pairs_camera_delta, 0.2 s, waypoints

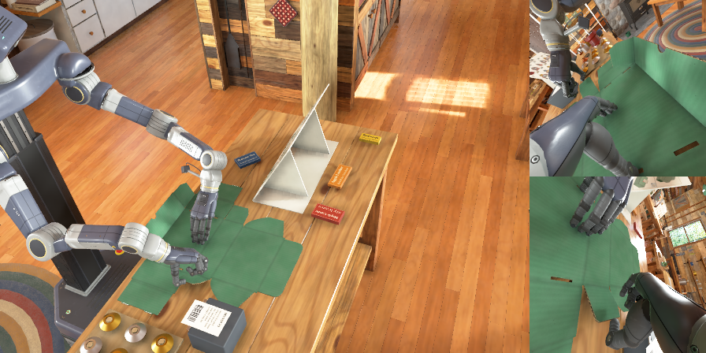R -211 307 1383, 26 90 34, 84 -39 37, 27, tips 15 17 107, 16 75 108, 6 44 74, -10 40 66, -22 39 60. L -206 173 1578, 9 77 63, 39 -61 70, 96, tips 15 16 121, 21 -106 124, 4 -106 125, -13 -107 122, -28 -104 102. Base. Camera 1169, -9 -75 -66

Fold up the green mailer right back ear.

R: position x=+9 y=-25 z=+7 rotation rx=+0.6 ry=-0.1 rz=+0.0 grip=-3 thumb thumb_x=+2 thumb_y=+2 thumb_z=-1 index index_x=+1 index_y=-1 index_z=-1 middle middle_x=+0 middle_y=+0 middle_z=+0 ring ring_x=+0 ring_y=+0 ring_z=+1 little little_x=+1 little_y=+0 little_z=+1 | L: position x=+1 y=+12 z=+16 rotation rx=+0.9 ry=-0.4 rz=+0.6 grip=-5 thumb thumb_x=-3 thumb_y=-9 thumb_z=+1 middle middle_x=+1 middle_y=+14 middle_z=+2 | base forward=+0 left=+0 turn_left=+0.0
